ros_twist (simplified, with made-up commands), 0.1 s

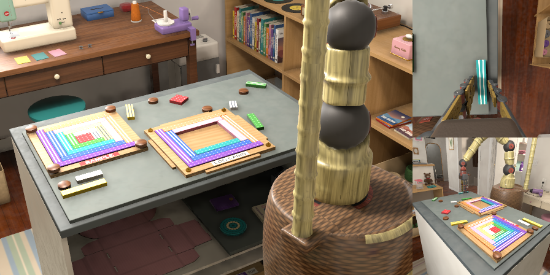R 373 -338 42, 0 0 -100, -20 -98 0, 35. Base. Camera -697 990 920, 68 -54 -50, -64 -77 -3

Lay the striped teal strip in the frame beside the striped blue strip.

twist: {linear: {x: 0.000, y: 0.000, z: 0.000}, angular: {x: 0.00, y: 0.00, z: 0.00}}
gripper: {position: 0.035}
cmd_vel: {linear: {x: 0.000, y: 0.000}, angular: {z: 0.00}}
